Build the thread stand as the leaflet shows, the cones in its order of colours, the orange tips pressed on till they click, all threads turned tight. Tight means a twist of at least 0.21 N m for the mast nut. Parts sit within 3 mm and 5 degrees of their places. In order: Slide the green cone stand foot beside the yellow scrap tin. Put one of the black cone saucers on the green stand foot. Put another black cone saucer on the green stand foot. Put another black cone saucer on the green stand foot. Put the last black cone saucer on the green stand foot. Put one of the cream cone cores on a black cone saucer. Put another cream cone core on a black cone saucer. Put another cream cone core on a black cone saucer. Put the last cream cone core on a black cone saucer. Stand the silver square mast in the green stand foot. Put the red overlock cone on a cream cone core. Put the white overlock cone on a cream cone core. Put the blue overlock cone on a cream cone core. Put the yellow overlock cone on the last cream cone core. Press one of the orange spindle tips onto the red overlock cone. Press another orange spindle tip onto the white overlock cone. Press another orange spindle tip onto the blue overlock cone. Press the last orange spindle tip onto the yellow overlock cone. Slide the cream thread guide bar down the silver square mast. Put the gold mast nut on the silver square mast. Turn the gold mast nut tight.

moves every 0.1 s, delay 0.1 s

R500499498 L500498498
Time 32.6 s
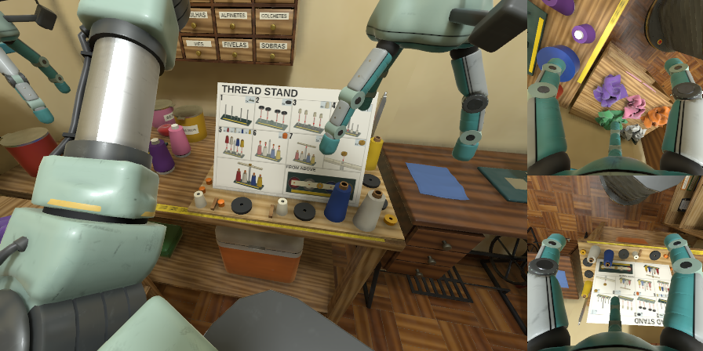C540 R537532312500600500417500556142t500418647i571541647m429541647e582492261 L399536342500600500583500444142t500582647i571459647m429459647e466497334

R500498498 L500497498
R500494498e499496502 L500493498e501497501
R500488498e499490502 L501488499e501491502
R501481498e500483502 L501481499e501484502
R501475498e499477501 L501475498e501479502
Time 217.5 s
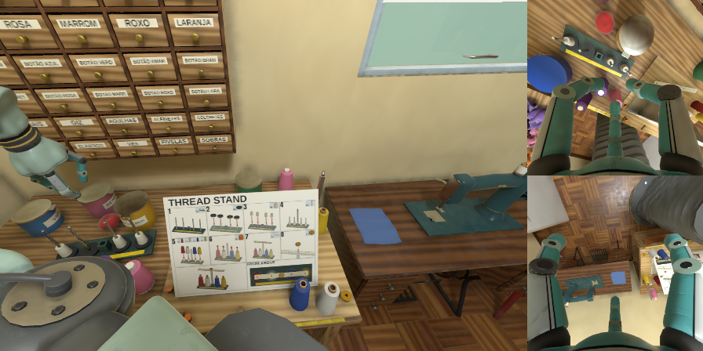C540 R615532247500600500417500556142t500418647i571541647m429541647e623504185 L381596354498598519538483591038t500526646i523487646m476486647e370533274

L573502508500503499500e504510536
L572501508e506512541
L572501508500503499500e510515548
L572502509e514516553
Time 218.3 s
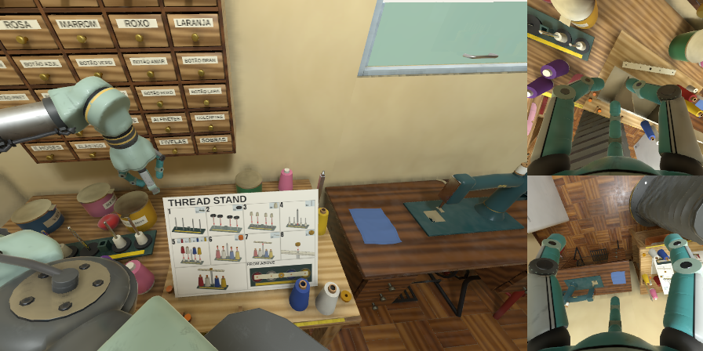C540 R615532247500600500417500556142t500418647i571541647m429541647e623505185 L428598361500598519542483589038t500526646i523487646m476486647e376542302

L571502516
L571502517501502499500
L571501518500502499500
L571501519500502499500
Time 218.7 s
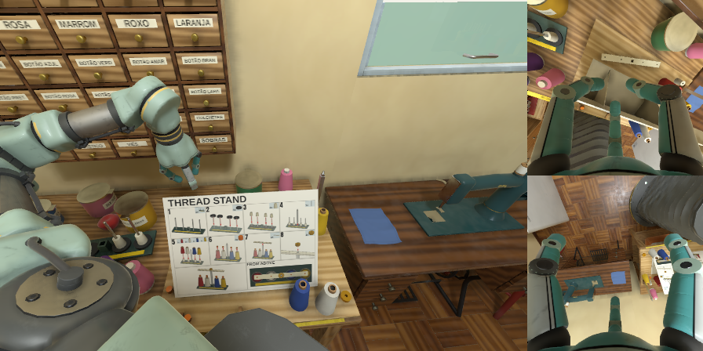C540 R615532247500600500417500556142t500418647i571541647m429541647e622505184 L451599367501598520544482588038t500526646i523487646m476486647e389555324

L570501520500502499500
L570501521501502500500e564509543
L570501521501503500500e562498537
L569501522e564490533
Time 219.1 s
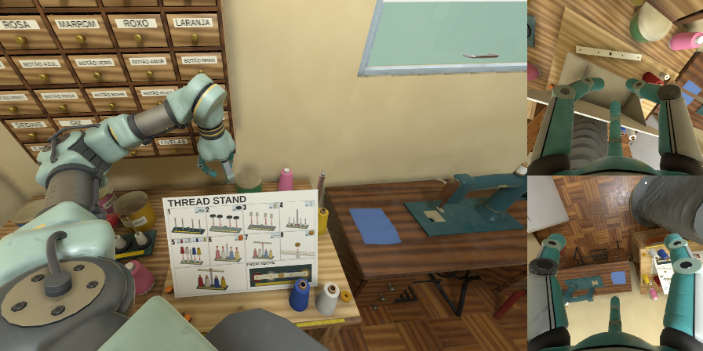C540 R614532247500600500417500556142t500418647i571541647m429541647e622505184 L474600374502598519546482587038t500526646i523487646m476486647e410564341

L569501522501503499500e564491528
L569501522e565489524
L569501522501502499500e567489520
L568502522501502499500
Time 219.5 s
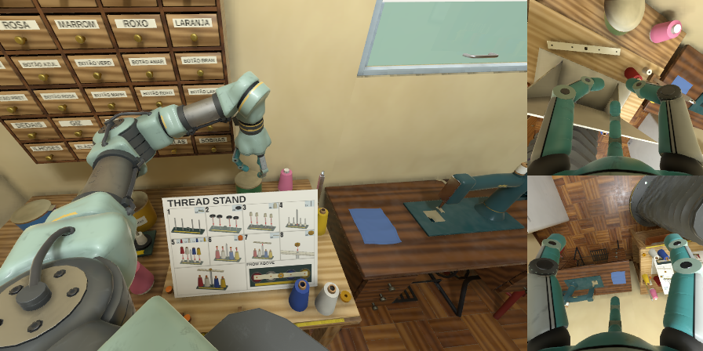C540 R614532247500600500417500556142t500418647i571541647m429541647e622505184 L497601381503598519549482585038t500526646i523487646m476486647e430561351

L568503521501503499500e570492512
L566511521501503499500e569499507
L563520520501503499500e565505502
L553535517501503499500
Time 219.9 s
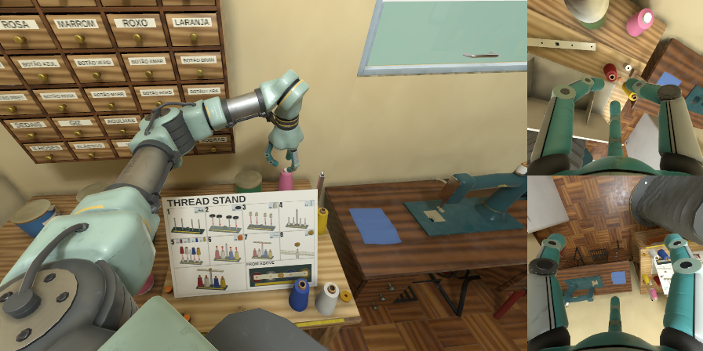C540 R614532247500600500417500556142t500418647i571541647m429541647e622504184 L519603389504598519551482584038t500526646i523487646m476486647e451558355

L542549513501503499500e546522496
L526561508
L514567505501502499500
L504572502501502499500
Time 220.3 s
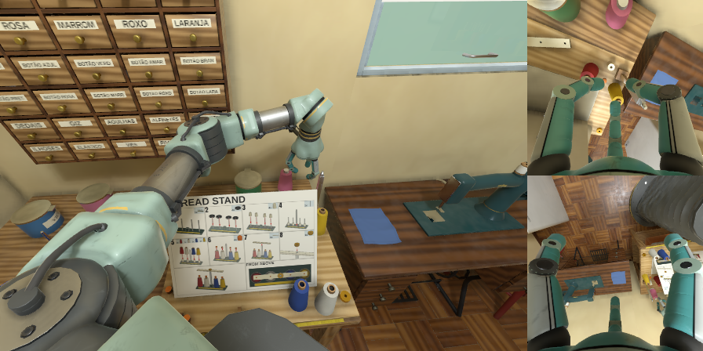C540 R614533246500600500417500556142t500418647i571541647m429541647e621505184 L535619394505598520554481582038t500526646i523487646m476486647e468567354

L500572500501502498500
L498568499501502499500
L499560499500502499500
L499548499
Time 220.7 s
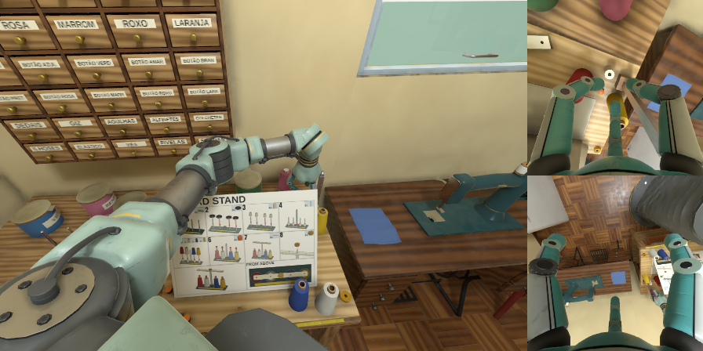C540 R614532246500600500417500556142t500418647i571541647m429541647e622505184 L537640395506598520555480581038t500526646i523487646m476486647e470577352

L499535499
L499521499501501499500
hold
hold
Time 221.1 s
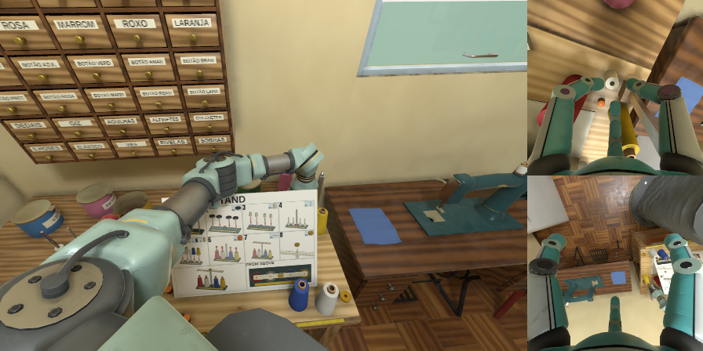C540 R614532246500600500417500556142t500418647i571541647m429541647e622505184 L537654395506598520556480580038t500526646i523487646m476486647e472585349

hold
L498499499500500500500
hold
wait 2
L498499499
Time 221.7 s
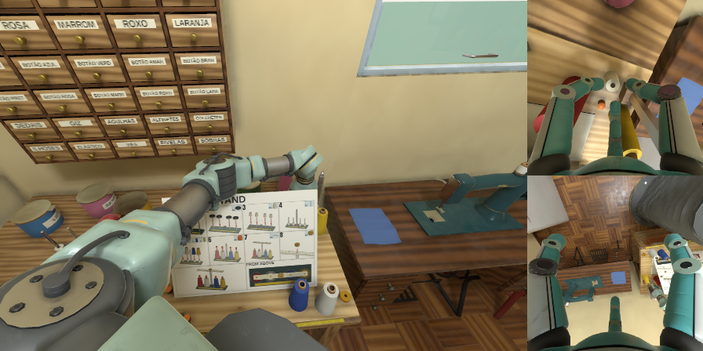C540 R614532247500600500417500556142t500418647i571541647m429541647e622505184 L536655395507598520556480580038t500526646i523487646m476486647e471585349

hold
hold
L498499499
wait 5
Le505491503
Le505484505
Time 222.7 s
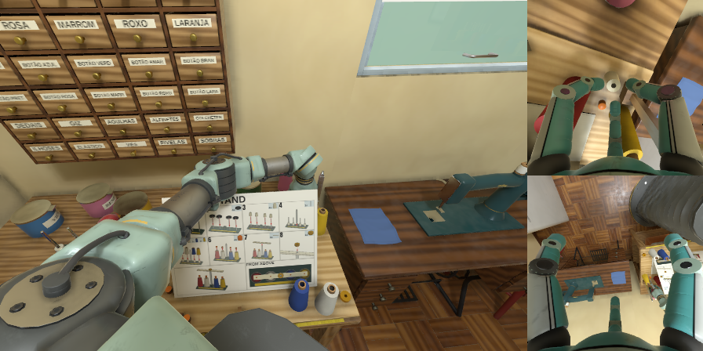C540 R614532247500600500417500556142t500418647i571541647m429541647e622505184 L536655395507598520556480580038t500526646i523487646m476486647e471586349

Le505478506
Le507477506
Le507476505
Le508477504
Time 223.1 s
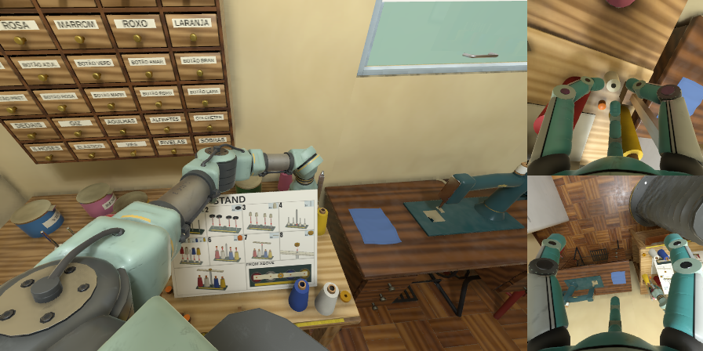C540 R614532247500600500417500556142t500418647i571541647m429541647e622505184 L536655395507598520557480580038t500526646i523487646m476486647e471580351

Le512477504
Le513477503
Le514479502
Le514480501
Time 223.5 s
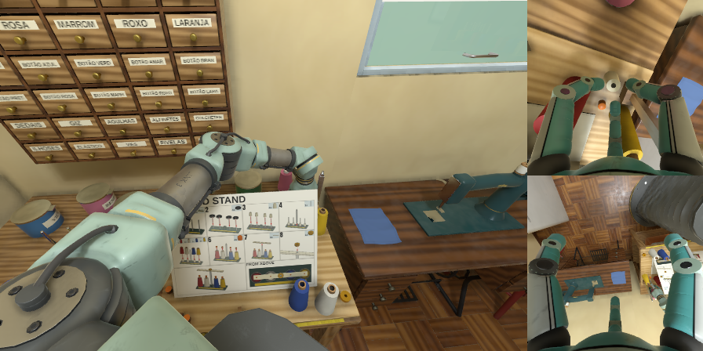C540 R614532246500600500417500556142t500418647i571541647m429541647e622505184 L536655395507598520556480580038t500526646i523487646m476486647e474571352

Le515480500
Le516480499
Le517481498
hold
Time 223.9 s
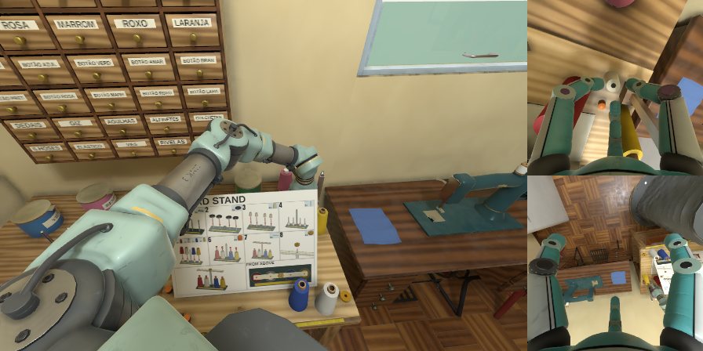C540 R614532246500600500417500556142t500418647i571541647m429541647e622505184 L536655395507598520556480580038t500526646i523487646m476486647e477564353

hold
hold
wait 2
L498503500
L497509500
